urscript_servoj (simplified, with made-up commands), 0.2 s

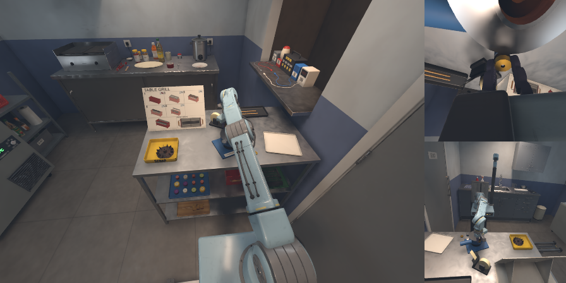R joints -6 73 -27 28 -3 97 106, 788 7 982, 2 0 -100, -63 78 -2, 24. Torso joints 591. Base. Head -6 44. Camera 21 176 1582, 71 -7 -70, -10 -100 0
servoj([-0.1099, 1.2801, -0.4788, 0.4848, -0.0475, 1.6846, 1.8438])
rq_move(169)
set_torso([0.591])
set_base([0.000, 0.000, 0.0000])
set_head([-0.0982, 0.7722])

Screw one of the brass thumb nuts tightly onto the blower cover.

servoj([-0.1214, 1.2816, -0.5456, 0.5019, 0.0104, 1.7051, 2.2548])
rq_move(190)
